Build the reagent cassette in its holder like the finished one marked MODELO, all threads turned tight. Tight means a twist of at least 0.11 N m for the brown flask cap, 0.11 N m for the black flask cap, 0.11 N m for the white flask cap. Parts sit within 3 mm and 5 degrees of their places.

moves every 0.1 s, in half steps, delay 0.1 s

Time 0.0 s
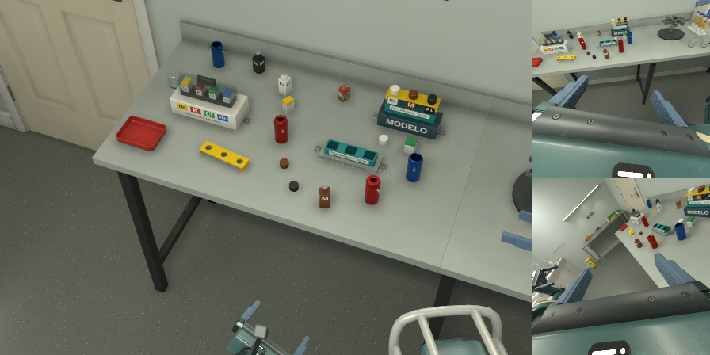C549 R620815481418520553557539573110e671877431 L493818429540541582579529447110e434860381

hold
R500496500 L500496500
R500484500e500484500 L500484500e500484500
R500468500e500466500 L500468500e500468500
R500454500e500454502 L500454500e500454500
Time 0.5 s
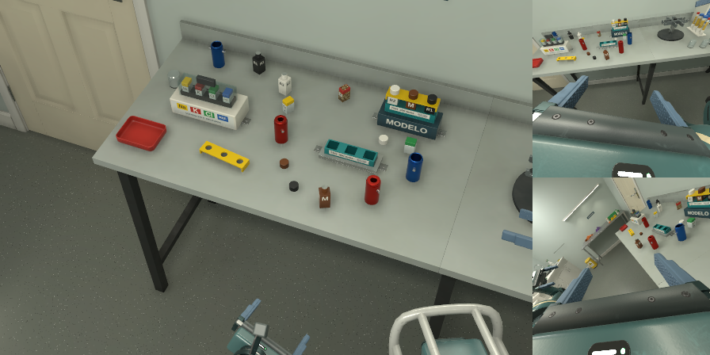C549 R619813481418520553557539573110e671875432 L493815430540541582579529447110e433859381

R500448500e502450504 L500448500e498448500
R500452500e502452502 L500452500e498450500
R500458500e500458500 L500458500e500458500
R500462500e500462498 L500462500e500462500
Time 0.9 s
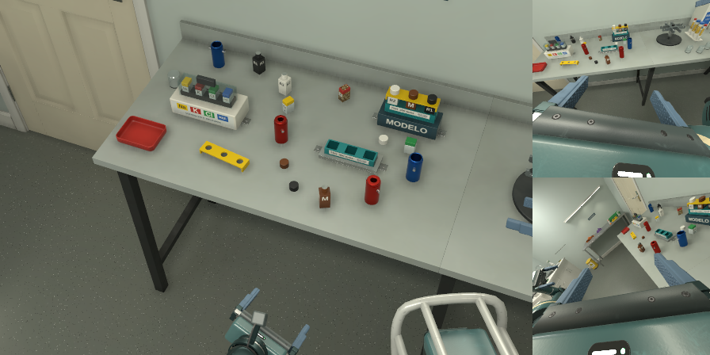C549 R619802481418520553557539573110e671865432 L493805429540541582579529447110e433848381

R500462500e500462498 L500462500e500464500
R500460500e500460500 L500460500e500460500
R500462500e498462498 L500462500e500464500
R500476500e498474494 L500476500e504478500
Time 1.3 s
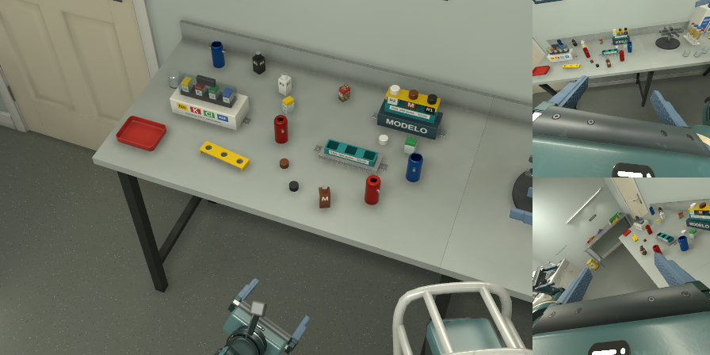C549 R619794481418520553557539573110e671856432 L493796429540541582579529447110e433839381

R500490500
hold
hold
hold
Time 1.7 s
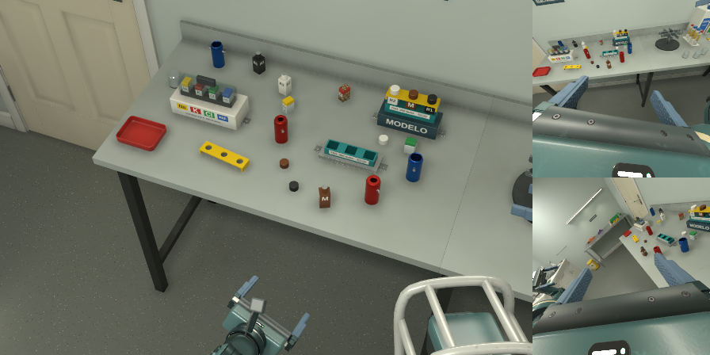C549 R619792481418520553557539573110e671853431 L493794429540541582579529447110e434837381

L500498500
hold
B502502499
B504504498
B507507497
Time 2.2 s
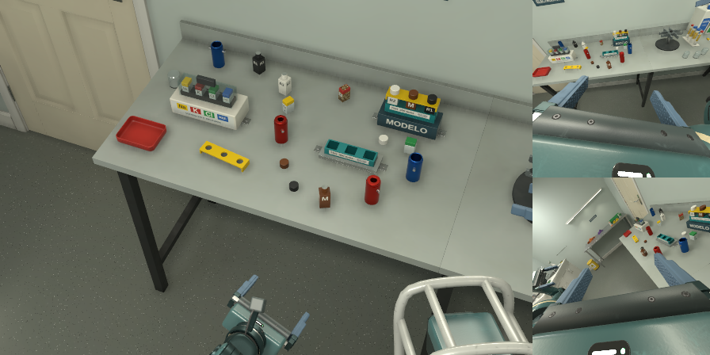C549 R619791482418520554557539573110e671853432 L493794430540541582579529446110e433836381

B509510496
B512513494
B515515493
B517518492
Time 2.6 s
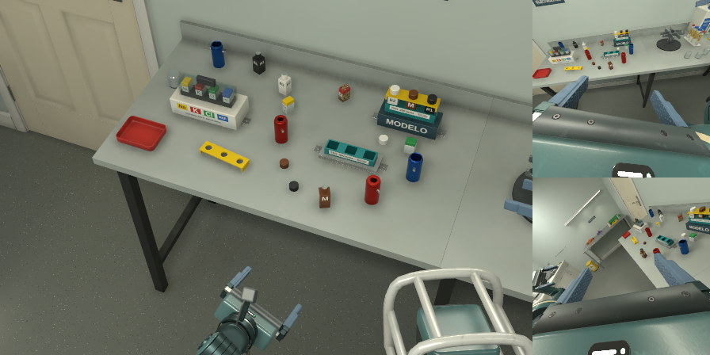C549 R616791485419520555558539572110e668853434 L489794435541541581579529445110e430836387

B519520491
B522522489
B524524488
B526526488
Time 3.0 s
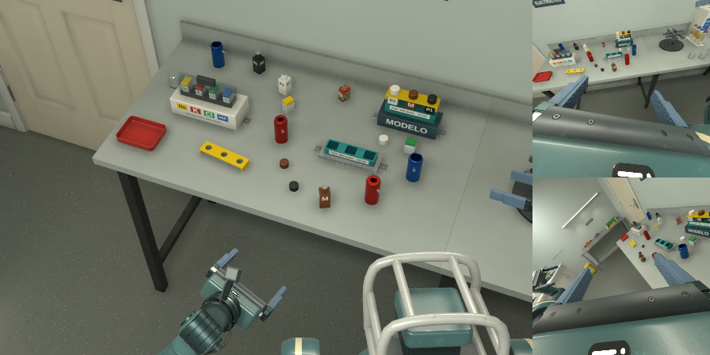C549 R611791493420520557560539570110e661853440 L482794447544541580577529443110e422836399

B527529487
B529531486
B531532485
B533533484
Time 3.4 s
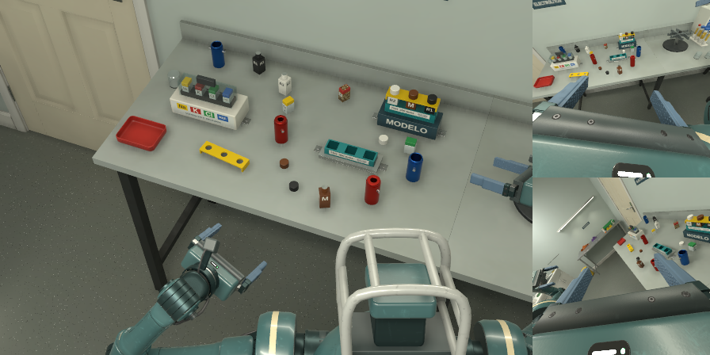C549 R603791503423520560563539567110e652853448 L473794463547541578575529440110e411836417

B534534484
B535536483
B536537483
B538538482
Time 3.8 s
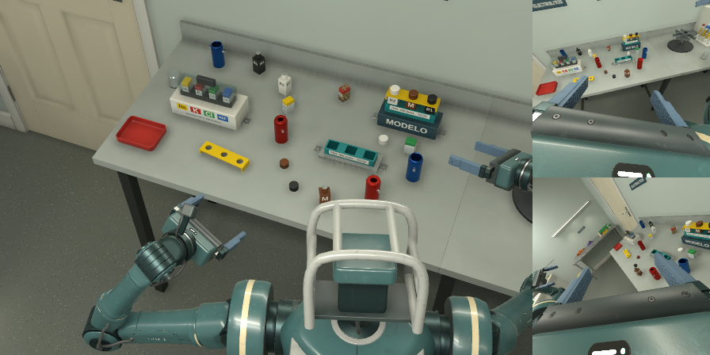C549 R595791516426520564566539564110e641853458 L463794482551541576571529436110e399836439

B538538482
B538539482
B538539482
B539539482
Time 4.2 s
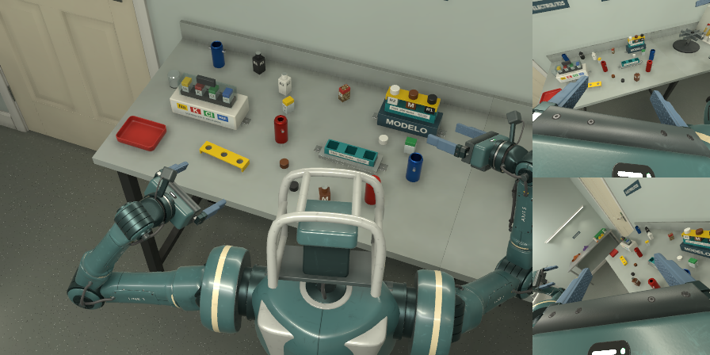C549 R587791532430520568569539560110e629853471 L452794505555541573568529432110e386836465

B538539482
B538539482
B538539482
B537538482
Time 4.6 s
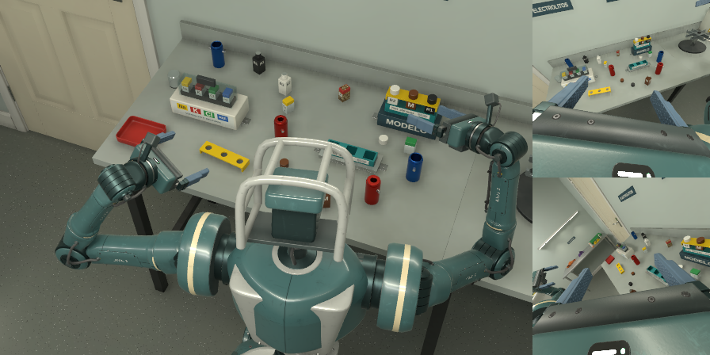C549 R579791547433520572573539557110e618853484 L443794528559541569564529429110e375836492

B536536482
B535535483
B534535484
B533534485
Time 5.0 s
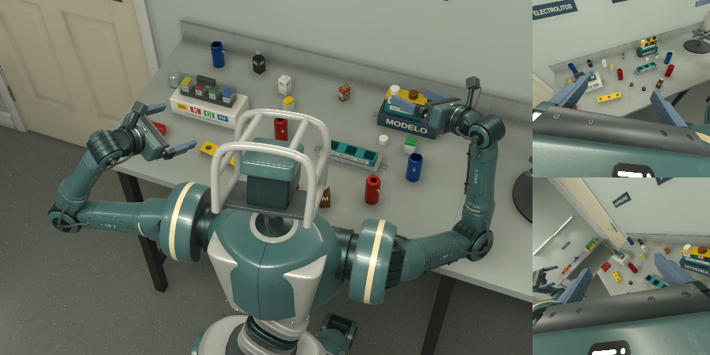C549 R573791562437520575576539553110e608853498 L436794550562541566560529425110e366836519

B532532485
B530530486
B527528487
B526527487
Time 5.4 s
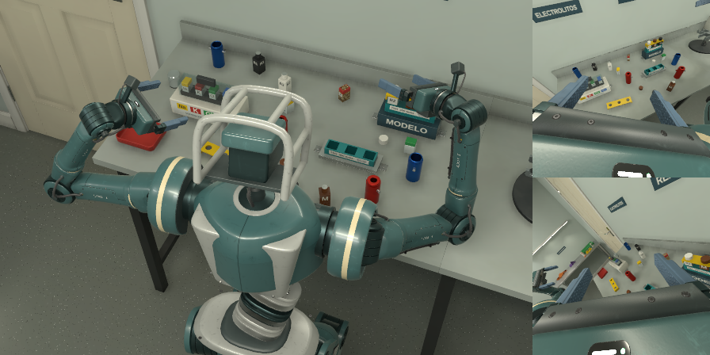C549 R568791576441520578578539549110e600853510 L431794570565541563557529423110e359836542

B524525488
B522522490
B519520491
B517518492
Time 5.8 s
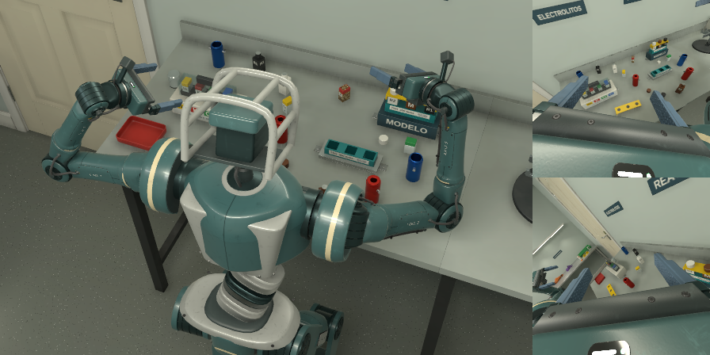C549 R564791586443520580579539547110e594853519 L427794585567541561554529421110e355836560

B515515493
B512512494
B509510495
B507508496
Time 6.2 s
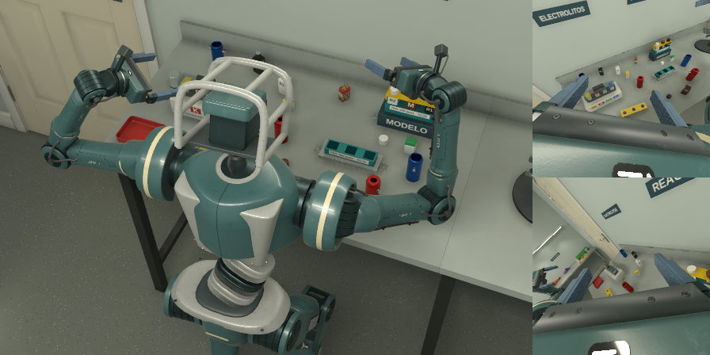C549 R563791592445520581580539545110e591853525 L426794593569542560552529420110e352836571

B505505498
hold
hold
hold
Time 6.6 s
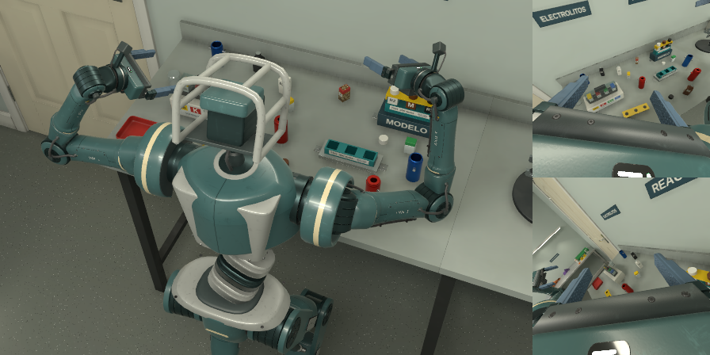C549 R562791594446520581581539544110e590852527 L425794596569541559552529420110e352836575

hold
hold
E498507
E494530
E487561
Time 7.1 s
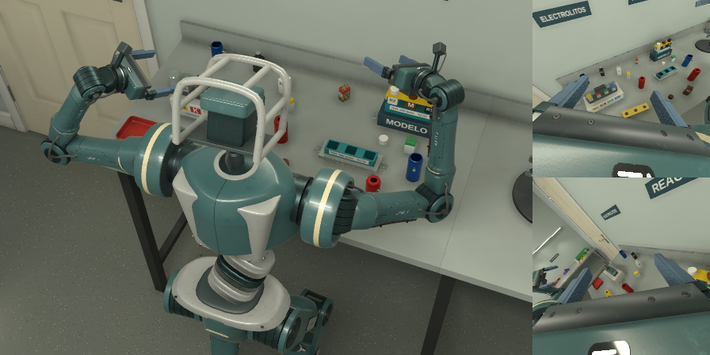C549 R562791594446520581581539544110e590852527 L425794596569541559552529420110e352836575

E481586
E480593
E483576
hold
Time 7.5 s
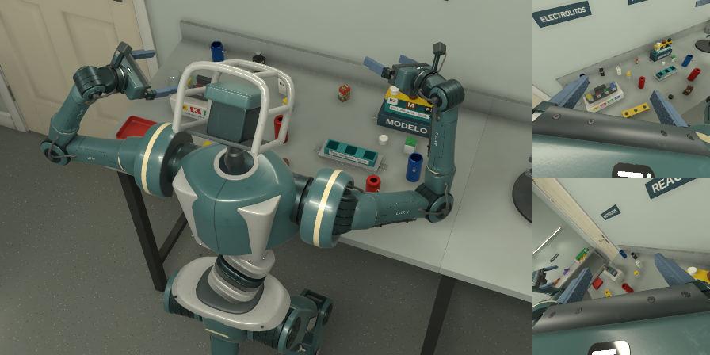C549 R562791594446520581581539544110e590852527 L425794596569541559552529420110e352836575

hold
hold
hold
hold
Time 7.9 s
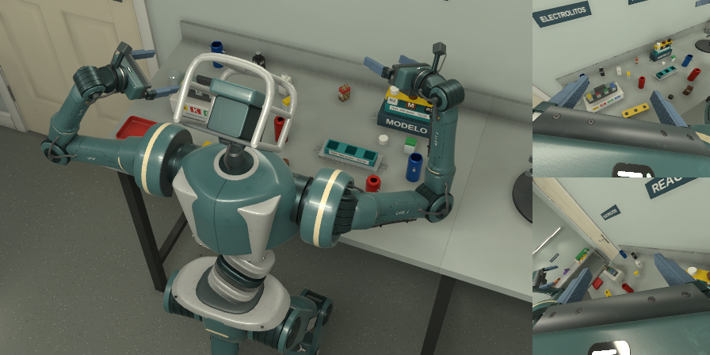C549 R562791594446520581581539544110e590852527 L425794596569541559552529420110e352836575

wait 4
L499498503503502501500
L498496505505502502500
L499494507508502503500e503508510
L500492509510504502500
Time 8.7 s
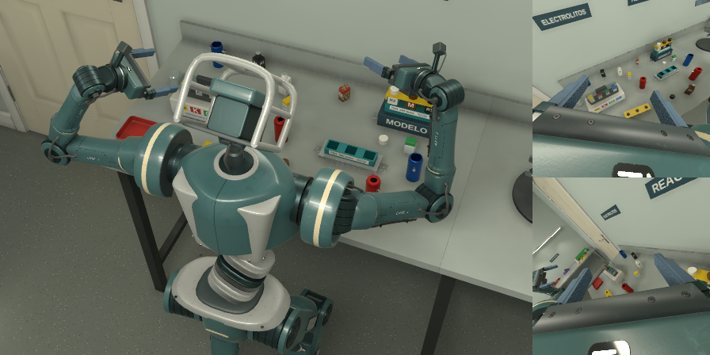C549 R562791594446520581581539544110e590852527 L425793596569541560551531420110e352837575

L499490512513506503500e506512513
L497490513515506504500e510510515
L498488514519506506500e509512518
L499486516521506507500e512508519
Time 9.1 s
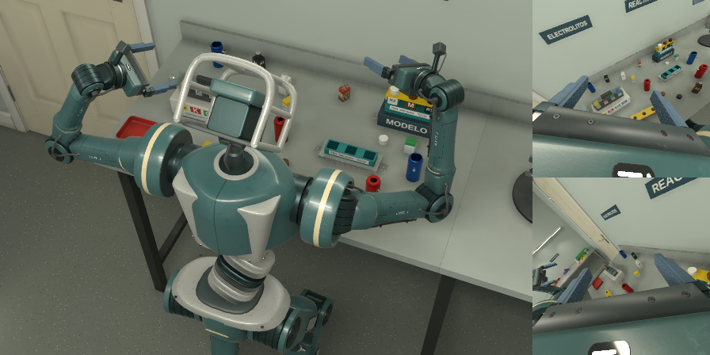C549 R562791594446520581581539544110e590853527 L425791599571536561547541421110e353838577

L500484518523508506500e515510521
L501482520524508508500e514510524
L504480521527508509500e518506527
L505478520530510512500e520504530
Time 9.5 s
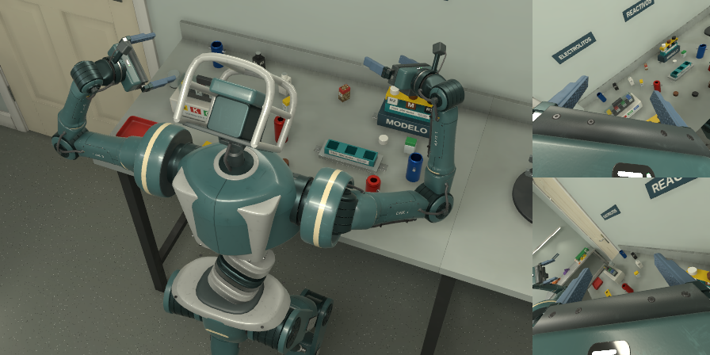C549 R562791594446520581581539544110e590853527 L425788603572529562539557428110e356840582

L508478521530510512500e524504535
L513478522530510512500e528500538
L521478523528510511500e531498540
L529480526521512507500e535500543
